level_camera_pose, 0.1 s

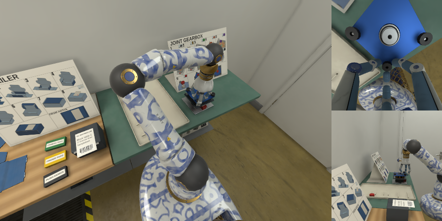R 173 513 458, 0 100 0, 74 0 -68, 29, tips 0 -23 146, 19 11 147, -20 11 147. Base. Camera 613, 0 80 60, 100 0 0
R543628364500600500574500432029t500500500i500500500m500500500 B500500500

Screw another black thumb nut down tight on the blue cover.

R543628364500600500573500431027t500502500i498499500m502499500
